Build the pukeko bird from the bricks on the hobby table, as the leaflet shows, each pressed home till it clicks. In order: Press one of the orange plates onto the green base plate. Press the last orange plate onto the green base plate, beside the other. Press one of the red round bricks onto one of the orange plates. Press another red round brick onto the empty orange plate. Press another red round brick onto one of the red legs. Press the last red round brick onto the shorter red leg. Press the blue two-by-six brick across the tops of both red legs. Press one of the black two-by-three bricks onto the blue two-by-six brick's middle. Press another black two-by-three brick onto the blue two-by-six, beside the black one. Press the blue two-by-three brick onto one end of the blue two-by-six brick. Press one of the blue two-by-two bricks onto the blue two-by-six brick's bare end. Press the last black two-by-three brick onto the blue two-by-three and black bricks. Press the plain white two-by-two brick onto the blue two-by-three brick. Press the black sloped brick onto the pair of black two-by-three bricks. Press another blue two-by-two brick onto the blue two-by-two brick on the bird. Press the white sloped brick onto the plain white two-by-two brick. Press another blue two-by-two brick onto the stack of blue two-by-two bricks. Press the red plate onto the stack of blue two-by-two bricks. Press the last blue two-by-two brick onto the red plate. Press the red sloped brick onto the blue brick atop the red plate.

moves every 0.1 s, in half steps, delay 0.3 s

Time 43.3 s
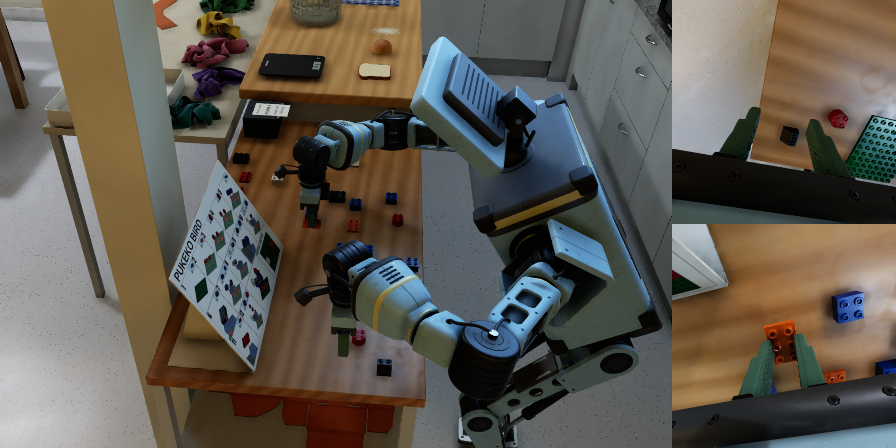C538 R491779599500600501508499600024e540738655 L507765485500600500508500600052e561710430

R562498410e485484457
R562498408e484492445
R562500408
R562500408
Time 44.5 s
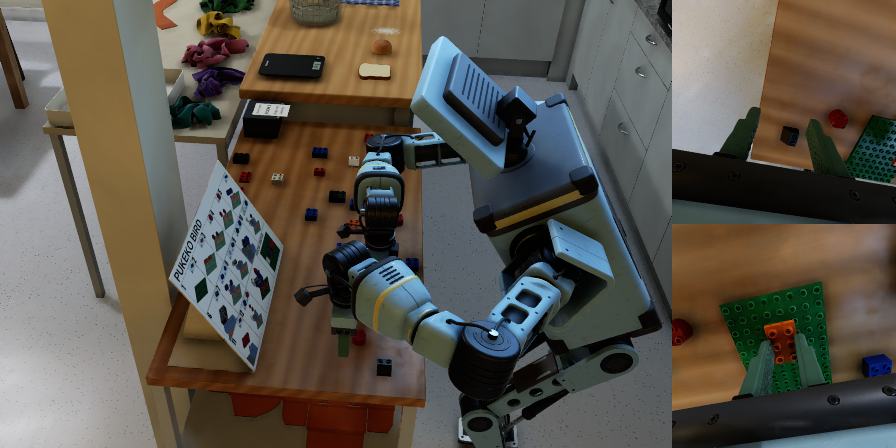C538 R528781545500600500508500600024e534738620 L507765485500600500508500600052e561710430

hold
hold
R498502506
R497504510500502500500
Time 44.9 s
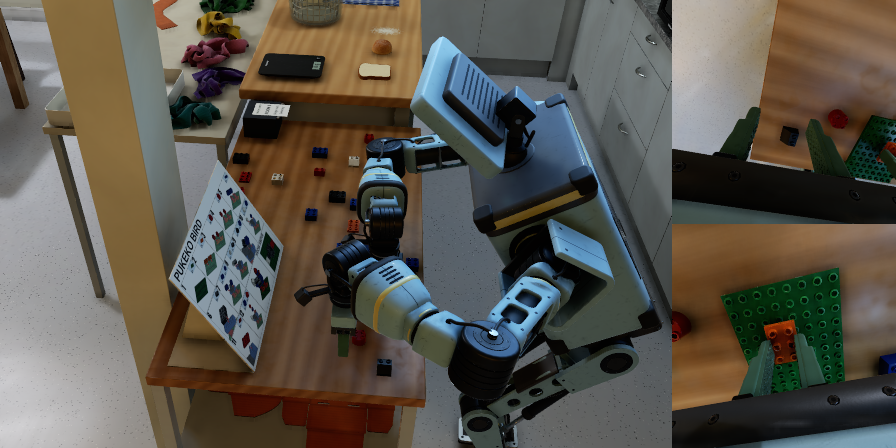C538 R530784543500600500508500600024e534739619 L507765485500600500508500600052e561710430

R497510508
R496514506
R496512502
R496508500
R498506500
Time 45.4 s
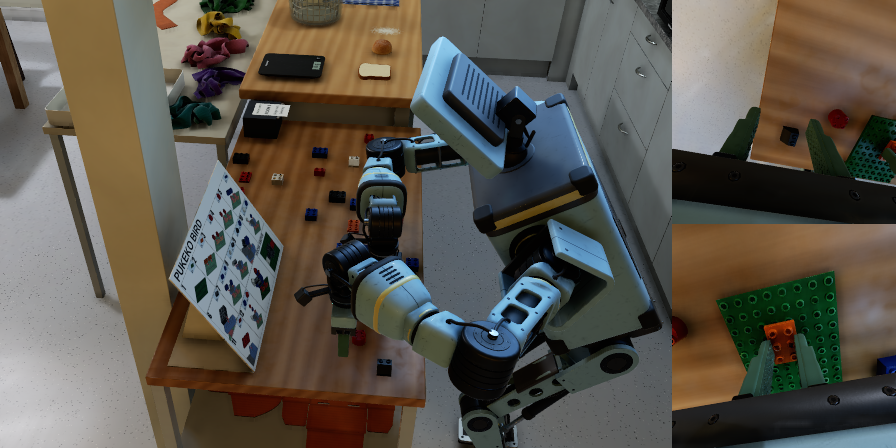C538 R529786544501600500509500600024e534740620 L507765485500600500508500600052e561710430

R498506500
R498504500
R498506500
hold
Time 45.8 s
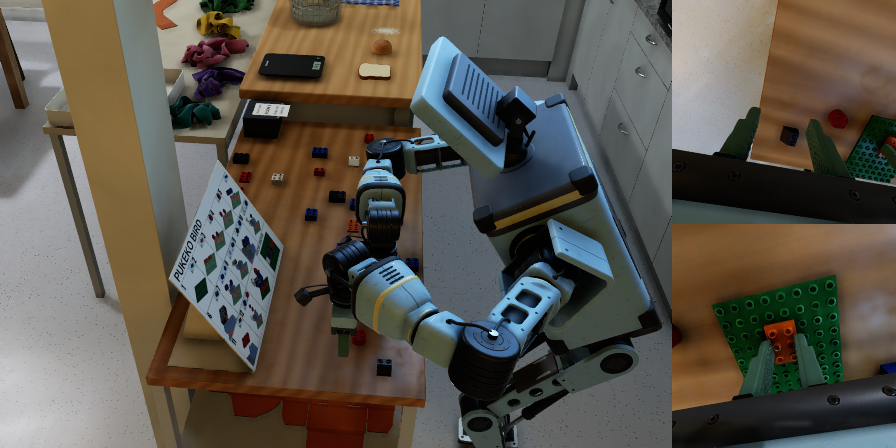C538 R528787545500600500509500600024e534741621 L507765485500600500508500600052e561710430

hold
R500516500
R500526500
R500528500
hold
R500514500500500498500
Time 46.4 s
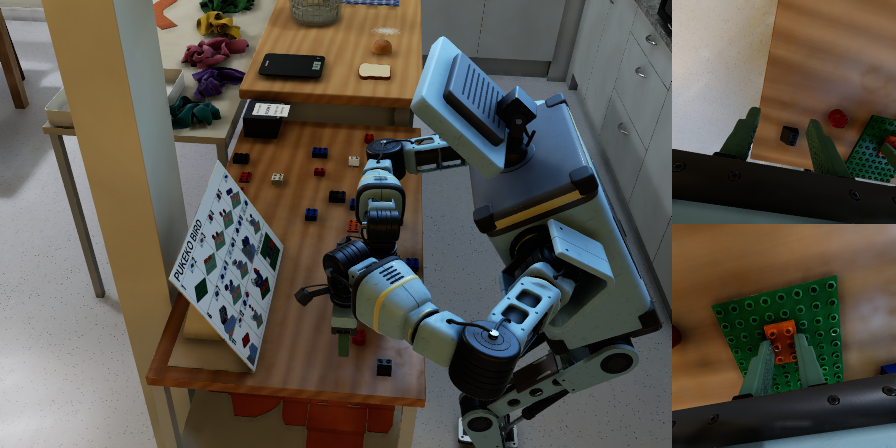C538 R528788545500600500509500600024e535741621 L507765485500600500508500600052e561710430

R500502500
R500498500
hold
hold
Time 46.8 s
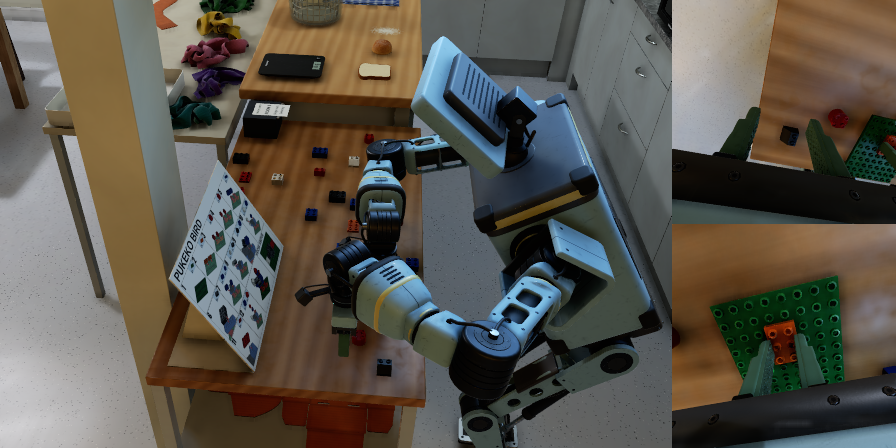C538 R528788545500600500509500600024e535742621 L507765485500600500508500600052e561710430

hold
R500500500500500500518
hold
hold
hold
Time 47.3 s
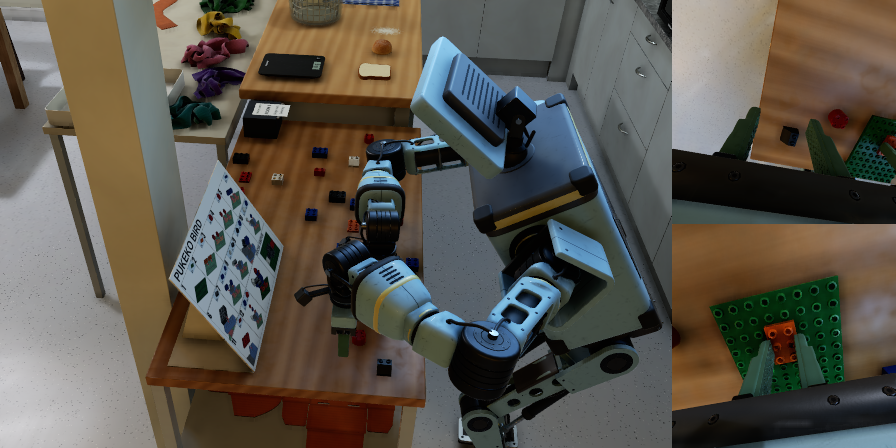C538 R528788545501600500509500600026e534742621 L507765485500600500508500600052e561710430

R500498500 L500500502
R498486502 L503504508
R497474510500502500500 L507508516
R492470537500514500500 L512516529
R488472567500530500510 L515520541
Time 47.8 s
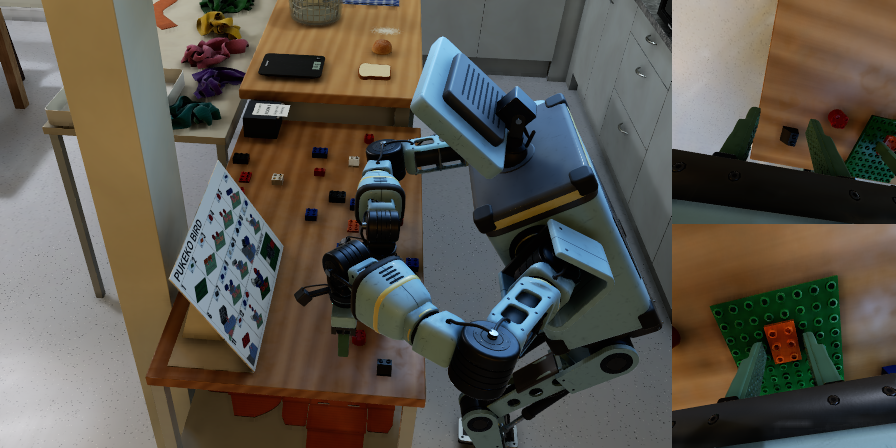C538 R528788545501600500509500600042e534742621 L507765486500600500508500600052e561710430

R484478587500548500500e503490582 L517524549
R482486593500560500500 L517526551
R482492595500566500500 L519528551
R482498595500568500500e520478591 L519528549e473498524
